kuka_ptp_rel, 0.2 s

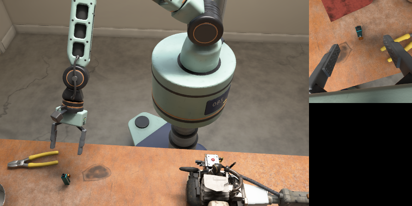R joints 135 48 44 116 -164 2 -75, 19 -600 126, 34 -55 -76, -79 -60 8, 80. Torso joints 262. Camera 574 -708 911, -49 43 -76, 66 75 0

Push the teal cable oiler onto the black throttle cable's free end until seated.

PTP_REL {A1 -2.61, A2 3.17, A3 -2.58, A4 -6.23, A5 2.42, A6 -7.72, A7 -6.44}
